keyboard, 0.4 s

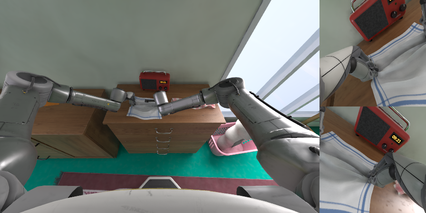R -8 653 544, -4 100 1, 11 -1 99, 0, tips 17 41 135, 26 53 135, 10 57 136, -11 51 132. L -212 654 567, 5 100 0, -12 0 -99, 0, tips 17 -42 134, 26 -53 135, 7 -53 134, -12 -51 132. Base. Head 0 50. Camera 1531, 0 77 63, 100 0 0

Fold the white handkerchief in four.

R> r27 L> a1 r26 thumb 0 0 1
